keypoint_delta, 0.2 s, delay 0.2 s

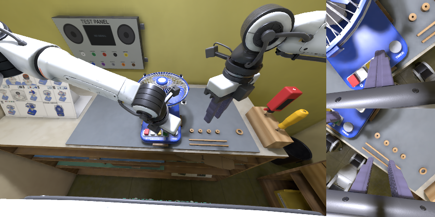R 176 311 232, 0 100 1, 89 -1 46, 33. L 13 415 240, 17 95 27, 85 1 -53, 0. Camera 489, 0 76 66, 100 0 0

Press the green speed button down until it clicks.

R501500502499500499499501499 L480487502500500498500500498
